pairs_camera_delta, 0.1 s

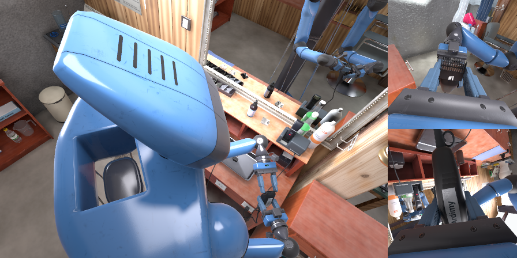R 340 332 996, -14 -60 79, -99 6 -14, 52. L 342 277 955, 9 95 -30, -99 5 -11, 50. Base. Camera 2095, 7 -56 -83

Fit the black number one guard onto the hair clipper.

R: position x=+0 y=-2 z=-2 rotation rx=+0.0 ry=+0.5 rz=-0.5 grip=-10 | L: position x=-1 y=-8 z=+0 rotation rx=+0.6 ry=-0.4 rz=+0.1 grip=-6 | base forward=+0 left=+0 turn_left=+0.0
